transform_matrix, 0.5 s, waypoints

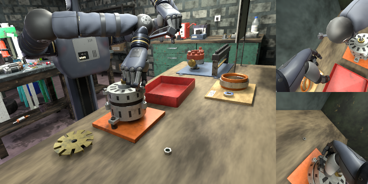R 581 -22 139, 0 0 -100, 52 -85 0, 5, tips 17 33 106, 18 62 108, 7 44 74, -10 40 66, -22 40 59. L 512 179 273, 0 0 -100, -97 25 0, 45, tips 15 -6 125, 15 -87 125, 6 -44 74, -10 -40 66, -21 -39 60. Camera 1002 -344 345, -75 55 -37, 62 78 -9
right matrix: 0.855 0.519 -0.003 0.581 0.519 -0.855 0.003 -0.022 -0.001 -0.004 -1.000 0.139; gripper: 0.005; thumb: 0.017 0.033 0.106; index: 0.018 0.062 0.108; middle: 0.007 0.044 0.074; ring: -0.010 0.040 0.066; little: -0.022 0.040 0.059
left matrix: -0.251 -0.968 -0.004 0.512 -0.968 0.251 -0.001 0.179 0.002 0.004 -1.000 0.273; gripper: 0.045; thumb: 0.015 -0.006 0.125; index: 0.015 -0.087 0.125; middle: 0.006 -0.044 0.074; ring: -0.010 -0.040 0.066; little: -0.021 -0.039 0.060

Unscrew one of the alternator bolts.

right matrix: 0.714 0.700 -0.001 0.582 0.700 -0.714 0.005 -0.023 0.003 -0.004 -1.000 0.141; gripper: 0.000; thumb: 0.017 0.036 0.105; index: 0.019 0.054 0.106; ring: -0.010 0.040 0.065; little: -0.021 0.039 0.060
left matrix: -0.251 -0.968 -0.004 0.511 -0.968 0.251 -0.002 0.179 0.002 0.003 -1.000 0.274; index: 0.015 -0.088 0.125; ring: -0.010 -0.041 0.066
